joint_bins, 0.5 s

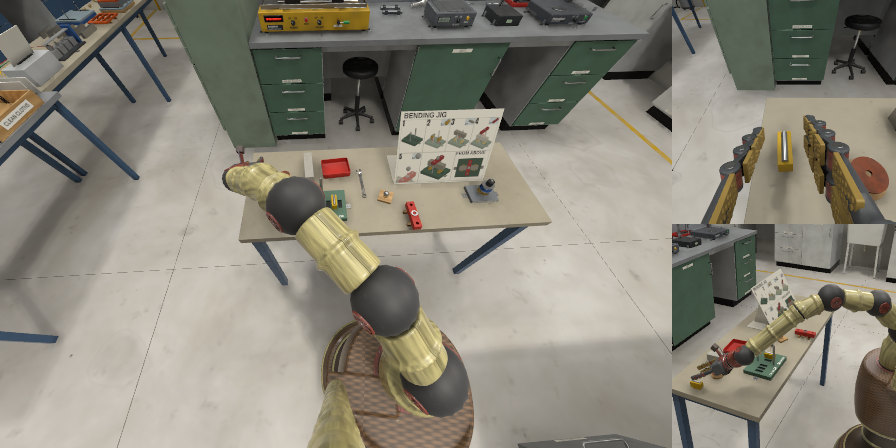R joints -50 46 20 59 -85 31 -74, 737 628 851, 82 19 -54, 23 -97 1, 50. Torso joints 81. Base. Camera 45 205 1556, 51 5 -86, 10 -100 0

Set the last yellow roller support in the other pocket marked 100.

130 140 132 117 118 124 139 65 128 128 128 128
